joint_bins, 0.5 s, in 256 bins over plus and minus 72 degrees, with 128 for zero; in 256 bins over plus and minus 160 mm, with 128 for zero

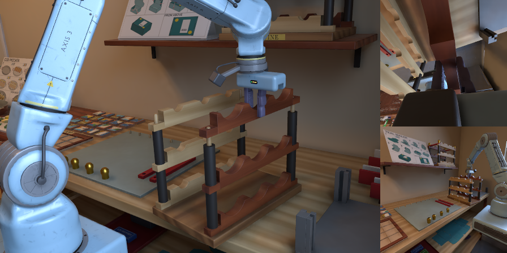R joints 14 21 -24 100 -10 71 -52, 466 -251 265, 1 0 -100, -16 -99 0, 21. Torso joints 585. Camera -258 -655 492, 74 60 -30, 61 -79 -6

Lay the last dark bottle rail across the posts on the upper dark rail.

129 130 129 131 132 121 129 0 128
